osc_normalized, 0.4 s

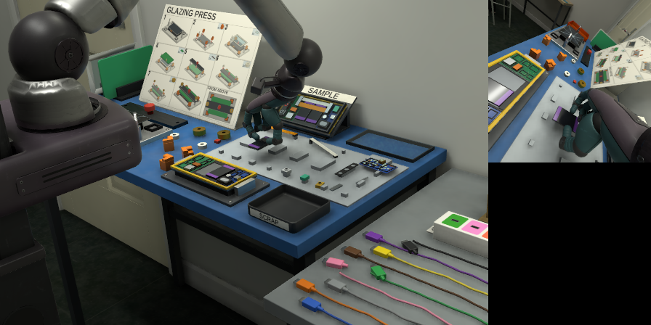R 540 104 31, -3 -2 -100, -6 100 -1, 15, tips 17 26 107, 17 67 108, 6 44 65, -10 40 58, -21 41 53. Base. Camera -308 -952 617, 54 73 -42, 78 -63 -8

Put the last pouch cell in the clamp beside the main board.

[-0.539, 0.009, 0.006, 0.003, 0.000, 0.044, 1.00, 0.000, 0.000, 0.000, 0.000, 0.000, 0.000, 0.000, 0.007, -0.010, -0.004, 0.017, -0.011, 0.000, 0.000, 0.000, 0.000, 0.000, 0.000]
